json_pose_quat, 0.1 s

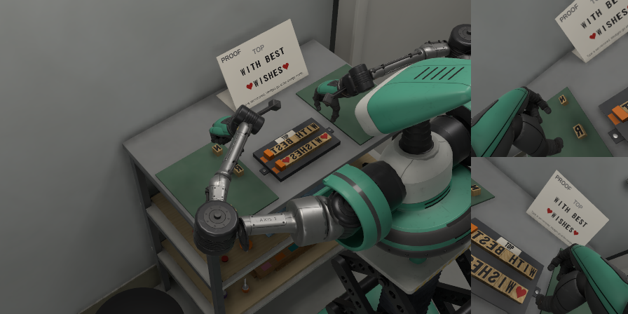R 444 -98 954, 0 1 -100, 100 1 0, 29, tips 15 16 125, 15 77 125, 6 44 74, -10 40 66, -22 40 59. L 494 214 984, 0 0 -100, -100 0 0, 30, tips 15 -16 124, 15 -78 125, 6 -44 74, -10 -40 66, -22 -39 59. Base. Camera -522 901 2315, 55 -38 -75, -61 -79 -5
{"right": {"position": [0.444, -0.098, 0.954], "rotation": [0.002, -0.705, -0.709, -0.001], "gripper": 0.029, "thumb": [0.015, 0.016, 0.125], "index": [0.015, 0.077, 0.125], "middle": [0.006, 0.044, 0.074], "ring": [-0.010, 0.040, 0.066], "little": [-0.022, 0.040, 0.059]}, "left": {"position": [0.494, 0.214, 0.984], "rotation": [0.000, 0.706, -0.708, 0.002], "gripper": 0.030, "thumb": [0.015, -0.016, 0.124], "index": [0.015, -0.078, 0.125], "middle": [0.006, -0.044, 0.074], "ring": [-0.010, -0.040, 0.066], "little": [-0.022, -0.039, 0.059]}, "base": [0.000, 0.000, 0.000]}

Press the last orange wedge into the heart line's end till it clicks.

{"right": {"position": [0.450, -0.162, 0.969], "rotation": [0.002, -0.706, -0.708, 0.002]}, "left": {"thumb": [0.015, -0.015, 0.124], "little": [-0.021, -0.039, 0.059]}}
